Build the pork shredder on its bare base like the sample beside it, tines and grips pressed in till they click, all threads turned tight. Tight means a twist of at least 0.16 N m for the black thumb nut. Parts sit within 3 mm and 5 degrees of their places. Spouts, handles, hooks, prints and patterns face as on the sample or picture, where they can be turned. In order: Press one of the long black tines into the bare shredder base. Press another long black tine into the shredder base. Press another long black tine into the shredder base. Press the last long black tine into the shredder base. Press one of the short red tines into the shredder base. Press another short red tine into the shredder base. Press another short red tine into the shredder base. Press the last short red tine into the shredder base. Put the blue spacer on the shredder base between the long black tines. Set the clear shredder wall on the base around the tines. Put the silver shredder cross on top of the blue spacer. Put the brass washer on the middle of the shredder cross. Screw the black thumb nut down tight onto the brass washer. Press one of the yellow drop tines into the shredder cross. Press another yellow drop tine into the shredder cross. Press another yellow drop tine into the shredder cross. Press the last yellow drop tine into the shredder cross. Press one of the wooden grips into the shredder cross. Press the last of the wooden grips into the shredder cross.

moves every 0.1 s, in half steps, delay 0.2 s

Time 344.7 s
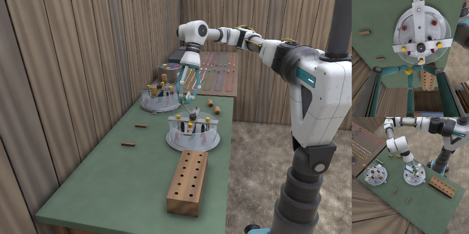C527 R508605500477590463566487426015t500485699i510506698m487508699e586558584

R549470551513482539500
R550472550513484539500
R548484549514484537500
R545500545513486535500
R536524537511488529500
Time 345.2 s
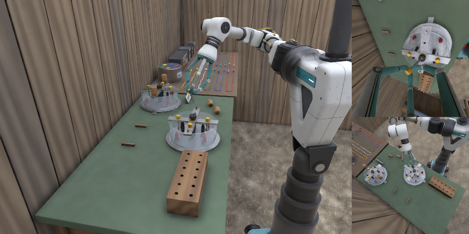C527 R517598512455583466575514436015t500485699i510506698m487508699e616562586

R528544526508492521500
R516552514505494513500
R508546506e539538483
R502528501
R501512498502500501500
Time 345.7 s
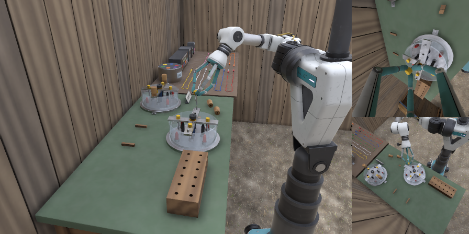C527 R522605520443576467576532443015t500485699i510506698m487508699e641568580

hold
hold
hold
R501506498496500503500
R503514499494500508500
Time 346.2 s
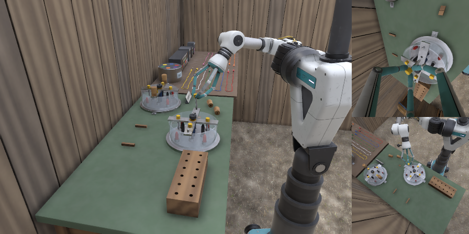C527 R523608520443576468576533444015t500485699i510506698m487508699e643572579

R504524500492500512500
R505526498491500514500
R503524499493500510500
R501518498494502508500
R501512498
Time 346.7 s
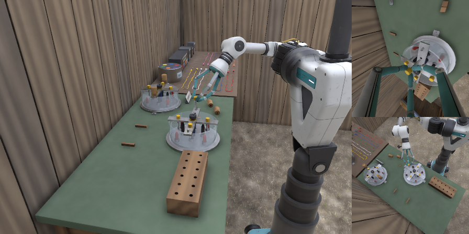C527 R523612520438570464574535442015t500485699i510506698m487508699e649574576

R502510496499500502500
R501508498
R501510498
Re504512495
hold
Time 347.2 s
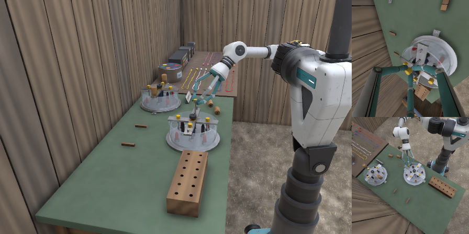C527 R522615520436568463572536441015t500485699i510506698m487508699e653576573

hold
hold
hold
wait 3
R500496496
hold
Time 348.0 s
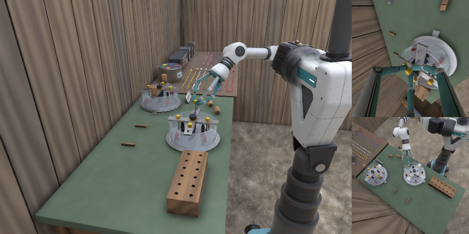C527 R523616520436568463572536441015t500485699i510506698m487508699e653577573

hold
R499498497
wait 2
R502510496t500507498i492496497m509490496
R502520496t500514495i483492492m517485492
R500526496501500498500t500519493i479489490m523483489
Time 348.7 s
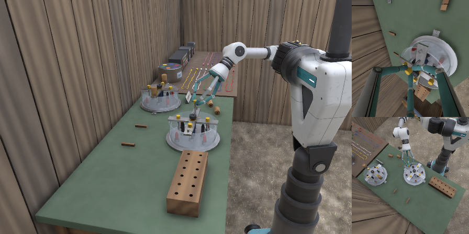C527 R522615520436568463572536441015t500485699i510506698m487508699e652577574

R499522497504500495500i482490491
R497514496509500486500m524483489
R495504496515500478500
R493498492518500471500i482489491m524483488
R493494492520500465500
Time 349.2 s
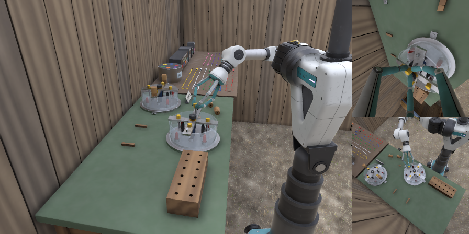C527 R522620520439570464574535442012t500487698i506505697m487507699e650575575

R493494492522500462500
R490496493522500462500t499520493i481488490m526482487
R490498493524500463500t499523491i477486487m530480484
R490500493524500463500t499526490i473483485m534478482
R490502493525500461500t499527489i471482483m536477481
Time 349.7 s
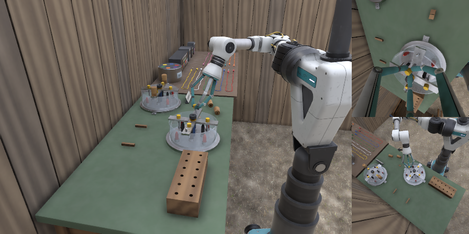C527 R522621519461589477582522447011t500487698i506505697m487507698e620564586

R488504492523502460500t499527489
R488506492522502462500t499526489m534477481
R490508493520500465500
R492514494518500471500
R495518496515500478500t499525490i470483483m532475482
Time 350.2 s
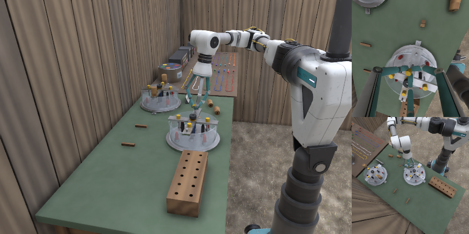C527 R521621519485598491585509449010t500488697i507504697m488508698e596560586

R497526496509500486500
R501530498t499519493i477487488m524480488
R503528499t500506498i492496497m508492497
Rt500495501i509507504m490506503
Rt500492502i514510505m488507504
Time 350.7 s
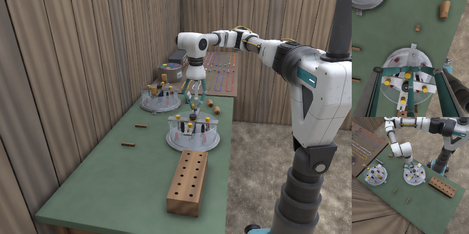C527 R521624519499600500586501449000t500491696i501499693m498503694e581559583

Ri513509504m491504503
Rt500496502
hold
R502488496
R501480498
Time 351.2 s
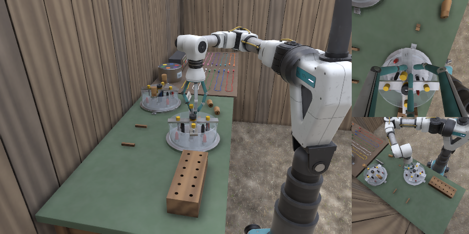C527 R521626519500600500586500449022t500483699i515509699m485509699e581559583

R502474496
R504478497
hold
R504492497
Rt500501499
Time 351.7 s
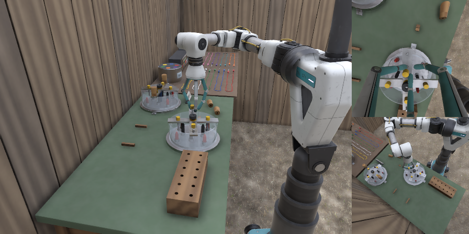C527 R521622519500600500586500449023t500482699i515509699m485509699e581558583

Rt500499500i497498501m503498501
hold
Ri496498500m504498500
Ri495497500m505497500
Ri495497500
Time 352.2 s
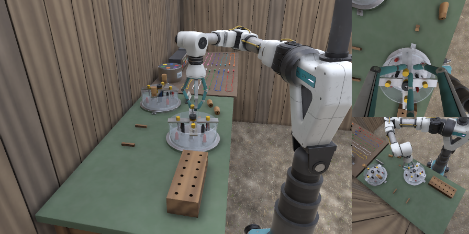C527 R521622519500600500586500449020t500480699i513508700m487508700e581558583

Ri496497500m504497500
Ri495497500m505497500
Ri495497500m505497500
Rm505497500
Rt500509497i490495495m510494495
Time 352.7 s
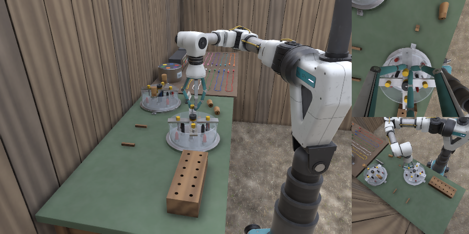C527 R521622519500600500586500449010t500480699i506503700m494504700e581558583

Rt500515495i483491491m517490491
hold
R502498496m516489492
R503502495t500513496i483496493m516487491
R503504495t500516495i480494491m519485489
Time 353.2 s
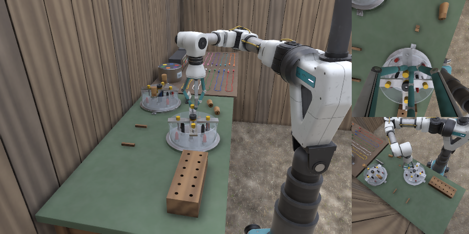C527 R521622519500600500586500449003t500486697i501495696m500504698e581558583

R503508495t500519493i477493488m522483486
R501508494t500521492i474491486m525481484
R501510494t500500502i504508504m496497502
R503510495t500501501i497504501m502493499
R502510496t500513496i484496493m516485491
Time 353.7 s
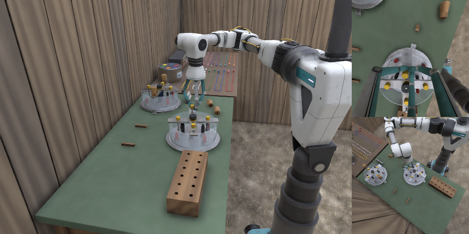C527 R521624519500600500586500449004t500487697i499494695m503504697e581559583

R504508497t500506498i494502499m506491496
Rt500515494i483495492m518484489
Rt500523491i474490486m528479482
R502498496t500499502i505507504m497497501
Rt500499503
